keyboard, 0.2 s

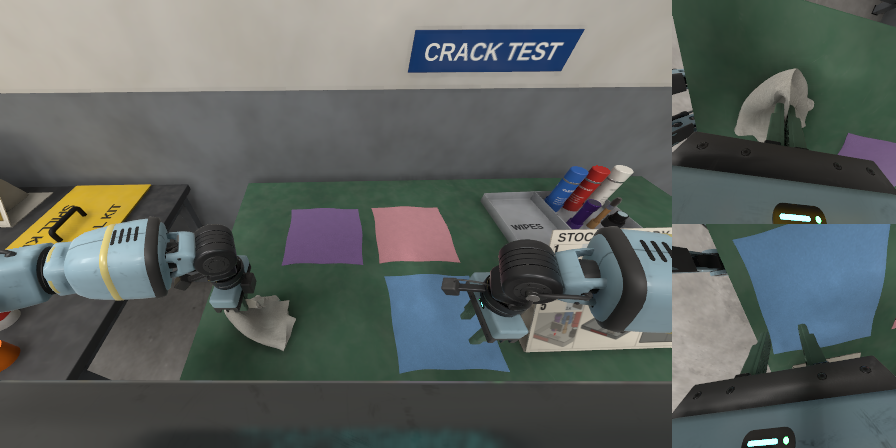R 279 519 210, 0 100 1, -1 -1 100, 39. L -221 566 284, -1 100 0, -1 0 100, 3. Base. Head 0 46. Camera 641, 0 72 70, 100 0 0

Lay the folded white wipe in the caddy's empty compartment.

L> a15 f12 x3
